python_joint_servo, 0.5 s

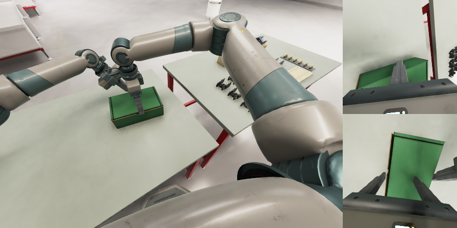R joints 97 16 -99 99 95 -82 -12, 576 -1 95, 1 0 -100, 100 7 1, 100. L joints 84 26 -89 79 103 -63 53, 709 19 67, 3 -50 -87, 6 -86 50, 0. Torso joints 656. Base. Camera 128 -23 554, 58 -20 -79, -32 -95 0
right.servo_j([1.693, 0.286, -1.723, 1.730, 1.654, -1.430, -0.208])
right.gripper.move(0.100)
left.servo_j([1.469, 0.452, -1.553, 1.382, 1.792, -1.092, 0.922])
left.gripper.move(0.000)
torso.move(0.656)
base.move(0.000, 0.000, 0.000)

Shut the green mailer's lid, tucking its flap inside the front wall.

right.servo_j([1.694, 0.283, -1.733, 1.726, 1.666, -1.424, -0.211])
left.servo_j([1.487, 0.476, -1.538, 1.380, 1.813, -1.123, 0.901])
